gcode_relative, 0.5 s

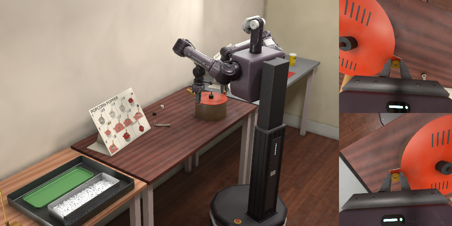R 438 -143 926, -1 0 -100, 8 100 0, 23. L 424 113 926, 0 0 -100, -42 91 1, 24. Base. Camera -1632 1949 2146, 71 -55 -43, -61 -79 0

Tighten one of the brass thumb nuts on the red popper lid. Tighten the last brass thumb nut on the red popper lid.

T1 G91 G1 X-0.4 Y0.0 Z-0.2 A0.1 B0.1 C5.9 S36.1
T2 G91 G1 X-0.1 Y-0.3 Z0.7 A0.0 B0.0 C5.9 S36.2
